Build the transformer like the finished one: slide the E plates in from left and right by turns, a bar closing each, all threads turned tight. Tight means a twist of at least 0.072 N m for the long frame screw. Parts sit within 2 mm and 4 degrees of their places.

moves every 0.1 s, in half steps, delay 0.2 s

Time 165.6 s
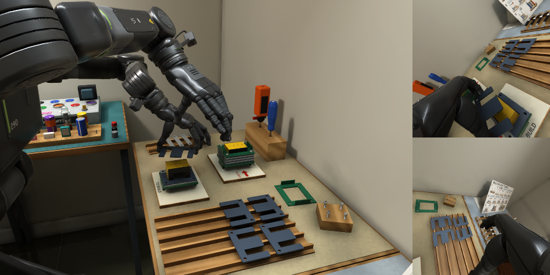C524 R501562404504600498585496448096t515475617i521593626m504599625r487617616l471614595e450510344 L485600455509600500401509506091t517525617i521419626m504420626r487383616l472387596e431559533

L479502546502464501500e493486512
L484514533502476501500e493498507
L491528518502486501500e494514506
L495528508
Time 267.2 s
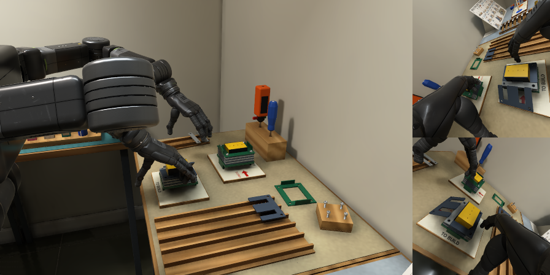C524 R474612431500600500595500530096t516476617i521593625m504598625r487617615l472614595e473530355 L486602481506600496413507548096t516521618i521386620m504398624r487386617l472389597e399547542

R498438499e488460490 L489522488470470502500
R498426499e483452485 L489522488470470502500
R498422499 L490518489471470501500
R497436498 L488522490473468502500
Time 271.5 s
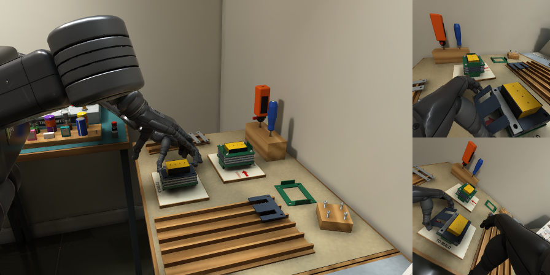C524 R474592431500600500595500530096t516476617i521593625m504598625r487617615l472614595e469517350 L481622467527576441406508467096t515522617i521408625m504406626r487383616l472388596e386579540

hold
Li500512500m500512500
Li500513499m500510499
Li500513499m500512498
hold
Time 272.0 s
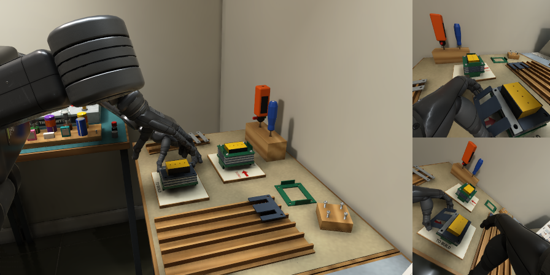C524 R474592431500600500595500530096t516476617i521593625m504598625r487617615l472614595e469517350 L481622468527576441406508467092t515523617i521416625m504416626r487383616l472388596e386579540

Lt499498501
Lt498497501m501509499
Li499510499
hold
hold
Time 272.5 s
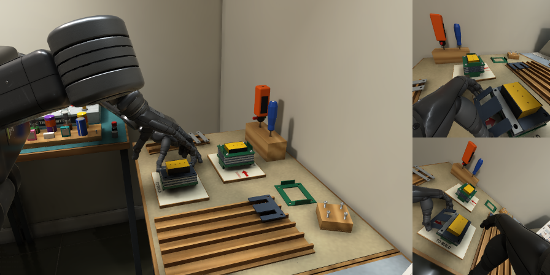C524 R474592431500600500595500530096t516476617i521593625m504598625r487617615l472614595e469517350 L481622468527576441406508467091t516525617i522418625m504419626r487383616l472388596e386579540

L498494499
L498488499
L498486499
L500484500
L498470503
L496450510
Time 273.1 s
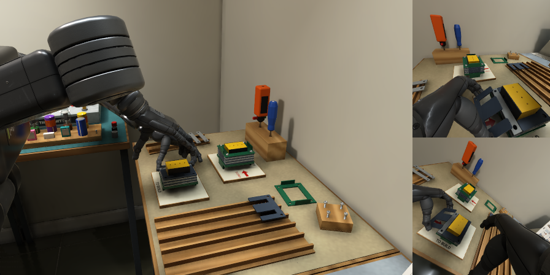C524 R474592431500600500595500530096t516476617i521593625m504598625r487617615l472614595e469517350 L481621468527576441406508467091t516525617i521418625m504419626r487383616l472388596e386579540

L496438514507500504500
L497434519516500508500
L501432522526500511500
L503432525531500515500e535434505
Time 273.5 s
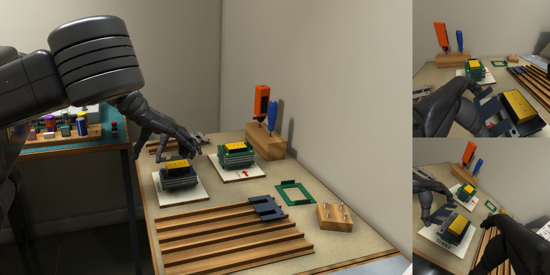C524 R474592431500600500595500530096t516476617i521593625m504598625r487617615l472614595e469517350 L481613469527577442406508467091t516525617i521418625m504419626r487383616l472388596e386574542

L501432524534502517500e538432500
L502430527536502518500e540434497
L500432526536500518500e540440492
R500502500 L503432525537500516500e541442488
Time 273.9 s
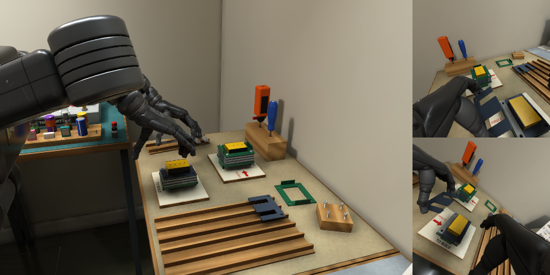C524 R474592431500600500595500530096t516476617i521593625m504598625r487617615l472614595e469517350 L481601475519589459405506468091t516525617i521418625m504419626r487383616l472388596e392562543

R509514515499500497500 L503430525535500515500e542440482
R518534535497500493500 L503432525534500517500
R529558556495498490500 L501440524533500516500
R536568567493496489500e515536592 L502446523528500513500
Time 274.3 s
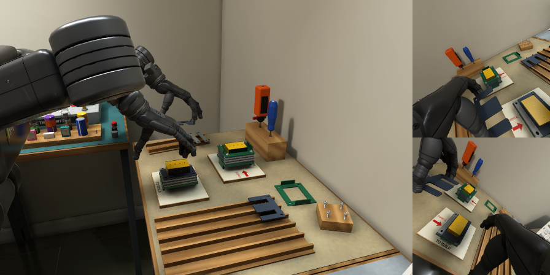C524 R475593431501600500595499530096t516476617i521593625m504598625r487617615l472614595e469517351 L481588482509598481405503469091t516525617i521418625m504419626r487383616l472388596e400551541

R534566566493496489500 L500466512516500508500
R527552555496496488500
R514530530
hold
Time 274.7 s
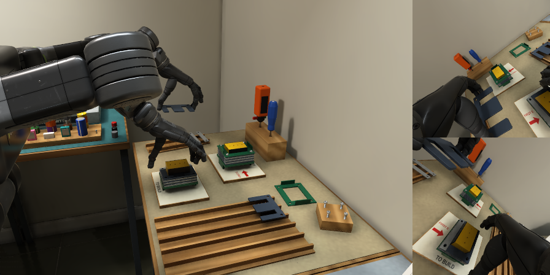C524 R482605443507600495595495532096t516476617i521593625m504598625r487617615l472614595e472524368 L482578487500600499405500469091t516525617i521418625m504419626r487383616l472388596e405542538

R501498498 L499496497
hold
hold
hold
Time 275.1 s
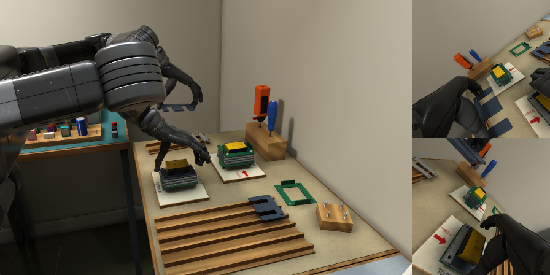C524 R484609447511599494594492533096t516476617i521593625m504598625r487617615l472614595e473527373 L481578487500600500405500469091t516525617i521418625m504419626r487383616l472388596e405542538

hold
L498498499
hold
L499498497
hold
hold
Ri500499500m500495500
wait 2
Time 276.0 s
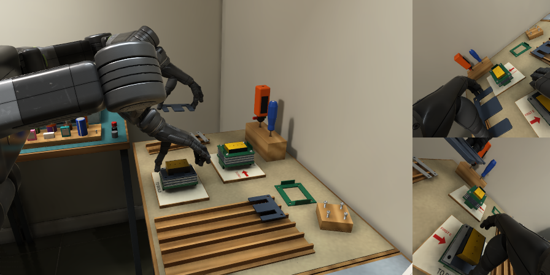C524 R484609447511599495594492533096t516476617i521593625m504598625r487617615l472614595e473528372 L482579487500600500405500469091t516525617i521418625m504419626r487383616l472388596e405542538

hold
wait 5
R500510500
R500522500
R500528500
